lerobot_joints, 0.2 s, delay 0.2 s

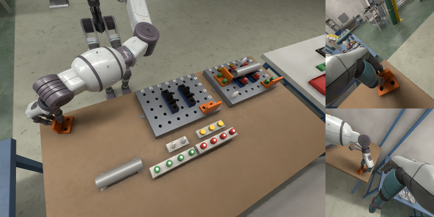R joints 96 89 -32 131 -94 86 -139, 542 -404 316, 0 0 -100, 100 0 0, 119, tips 21 -14 152, 30 130 154, 6 130 155. L joints 111 -2 -77 63 100 -69 -46, 735 -319 59, 0 0 -100, 27 96 0, 8, tips 22 -41 153, 34 -69 155, 9 -69 154. Torso joints 350. Base. Camera 1169 -41 674, -45 27 -85, 38 92 9
{"right_j1.pos": 95.8, "right_j2.pos": 89.0, "right_j3.pos": -31.5, "right_j4.pos": 130.7, "right_j5.pos": -94.4, "right_j6.pos": 86.4, "right_j7.pos": -138.6, "right_grip.pos": 100, "right_thumb_x.pos": 21.3, "right_thumb_y.pos": -13.6, "right_thumb_z.pos": 151.9, "right_index_x.pos": 29.9, "right_index_y.pos": 129.6, "right_index_z.pos": 153.6, "right_middle_x.pos": 5.8, "right_middle_y.pos": 130.3, "right_middle_z.pos": 154.5, "left_j1.pos": 111.2, "left_j2.pos": -1.8, "left_j3.pos": -77.5, "left_j4.pos": 63.2, "left_j5.pos": 99.5, "left_j6.pos": -69.4, "left_j7.pos": -46.1, "left_grip.pos": 6, "left_thumb_x.pos": 21.7, "left_thumb_y.pos": -41.3, "left_thumb_z.pos": 153.4, "left_index_x.pos": 33.7, "left_index_y.pos": -69.2, "left_index_z.pos": 154.7, "left_middle_x.pos": 9.2, "left_middle_y.pos": -69.4, "left_middle_z.pos": 154.4, "t1.pos": 350.3, "forward.pos": 0.0, "left.pos": 0.0, "turn_left.pos": 0.0}

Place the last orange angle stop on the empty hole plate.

{"right_j1.pos": 95.8, "right_j2.pos": 89.0, "right_j3.pos": -31.5, "right_j4.pos": 130.8, "right_j5.pos": -94.3, "right_j6.pos": 86.4, "right_j7.pos": -138.6, "right_grip.pos": 100, "right_thumb_x.pos": 21.2, "right_thumb_y.pos": -13.5, "right_thumb_z.pos": 151.9, "right_index_x.pos": 30.0, "right_index_y.pos": 129.5, "right_index_z.pos": 153.6, "right_middle_x.pos": 5.7, "right_middle_y.pos": 130.2, "right_middle_z.pos": 154.5, "left_j1.pos": 111.7, "left_j2.pos": -1.7, "left_j3.pos": -77.0, "left_j4.pos": 63.4, "left_j5.pos": 99.7, "left_j6.pos": -69.9, "left_j7.pos": -45.8, "left_grip.pos": 0, "left_thumb_x.pos": 24.7, "left_thumb_y.pos": -71.3, "left_thumb_z.pos": 141.4, "left_index_x.pos": 30.4, "left_index_y.pos": -52.8, "left_index_z.pos": 148.4, "left_middle_x.pos": 7.2, "left_middle_y.pos": -54.0, "left_middle_z.pos": 147.1, "t1.pos": 350.4, "forward.pos": 0.0, "left.pos": 0.1, "turn_left.pos": 0.0}
